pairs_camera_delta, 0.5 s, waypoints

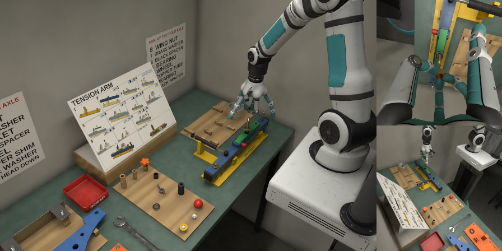R 257 -60 1311, -2 79 61, -16 -61 78, 13, tips 0 -13 132, 95 -31 143, 9 12 132, -8 12 132, -89 -29 145. Base. Camera 953, 2 -79 -61

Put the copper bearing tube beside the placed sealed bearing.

position x=+0 y=+27 z=+21 rotation rx=+0.2 ry=+0.3 rz=-0.4 grip=-13 thumb thumb_x=+0 thumb_y=+9 thumb_z=-7 index index_x=+5 index_y=-1 index_z=-4 middle middle_x=-5 middle_y=-7 middle_z=-5 ring ring_x=+5 ring_y=-7 ring_z=-5 little little_x=+0 little_y=+0 little_z=+0 | base forward=+0 left=+0 turn_left=+0.0
